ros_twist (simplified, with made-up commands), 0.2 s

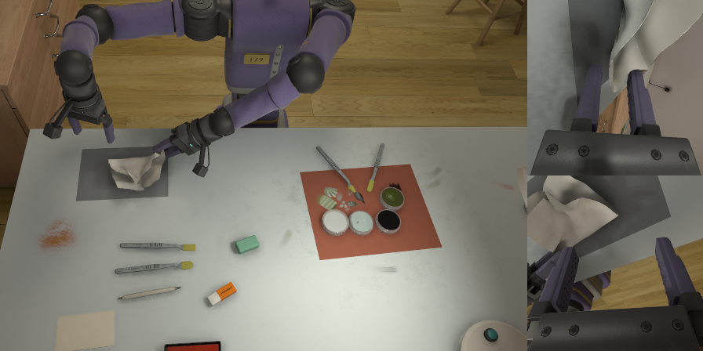R 333 -401 143, 9 0 -100, -34 -94 -3, 68. L 305 -265 32, 8 -84 -53, 0 -53 85, 22. Camera 983 -156 958, -54 12 -83, 8 99 9

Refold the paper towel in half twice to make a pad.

right_twist: {linear: {x: 0.000, y: 0.000, z: 0.000}, angular: {x: 0.00, y: 0.00, z: 0.00}}
right_gripper: {position: 0.068}
left_twist: {linear: {x: 0.003, y: -0.011, z: -0.005}, angular: {x: 0.00, y: 0.00, z: 0.00}}
left_gripper: {position: 0.022}
